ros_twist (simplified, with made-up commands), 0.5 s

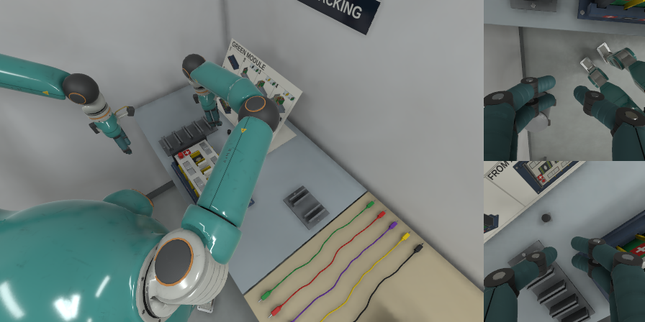R 570 -137 141, 6 -16 -99, -98 -20 -3, 15, tips 0 -17 145, 12 16 147, -12 16 146. L 367 122 187, 0 1 -100, -70 -71 0, 20, tips 0 19 146, 12 -18 147, -12 -18 146. Base. Camera 0 -336 770, 53 10 -84, 15 -99 -2

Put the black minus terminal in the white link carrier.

right_twist: {linear: {x: 0.082, y: -0.050, z: -0.146}, angular: {x: -0.11, y: 0.03, z: 0.39}}
right_gripper: {position: 0.016}
right_thumb: {thumb_x: 0.000, thumb_y: 0.000, thumb_z: 0.000}
right_index: {index_x: 0.000, index_y: 0.000, index_z: 0.000}
right_middle: {middle_x: 0.000, middle_y: 0.000, middle_z: 0.000}
left_twist: {linear: {x: 0.000, y: 0.000, z: 0.000}, angular: {x: 0.00, y: 0.00, z: 0.00}}
left_gripper: {position: 0.020}
left_thumb: {thumb_x: 0.000, thumb_y: 0.000, thumb_z: 0.000}
left_index: {index_x: 0.000, index_y: 0.000, index_z: 0.000}
left_middle: {middle_x: 0.000, middle_y: 0.000, middle_z: 0.000}
cmd_vel: {linear: {x: 0.000, y: 0.000}, angular: {z: 0.000}}
